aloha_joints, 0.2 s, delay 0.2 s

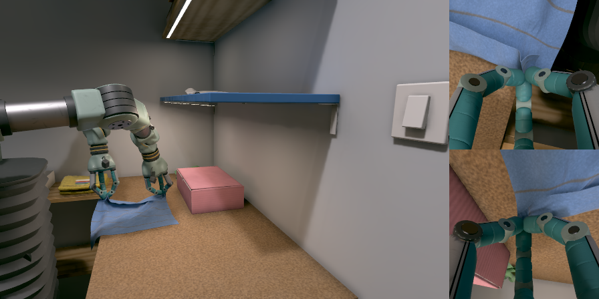R joints 98 -4 -116 74 -103 57 112, 575 134 48, 27 26 -93, -68 73 1, 0, tips 0 -8 143, 7 3 143, -7 4 143. L joints 90 49 -100 132 -125 85 -82, 380 161 48, 6 -19 -98, -79 -61 7, 0, tips 0 10 143, 5 -4 142, -6 -4 143. Torso joints 285. Base. Camera 354 -887 385, 42 89 -17, 90 -43 1
[1.563, 0.859, -1.748, 2.312, -2.175, 1.478, -1.435, 0.00, 0.000, 0.010, 0.143, 0.005, -0.004, 0.142, -0.006, -0.004, 0.143, 1.718, -0.061, -2.027, 1.296, -1.793, 0.988, 1.957, 0.00, 0.000, -0.008, 0.143, 0.007, 0.003, 0.143, -0.007, 0.004, 0.143, 0.285, 0.000, 0.000, 0.000]

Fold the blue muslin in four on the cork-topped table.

[1.566, 0.814, -1.727, 2.315, -2.167, 1.491, -1.393, 0.06, 0.000, -0.006, 0.134, -0.013, 0.008, 0.128, 0.014, 0.007, 0.128, 1.742, -0.017, -2.030, 1.356, -1.795, 0.995, 1.962, 0.06, 0.000, 0.006, 0.134, -0.014, -0.008, 0.127, 0.014, -0.008, 0.127, 0.285, 0.000, 0.000, 0.000]
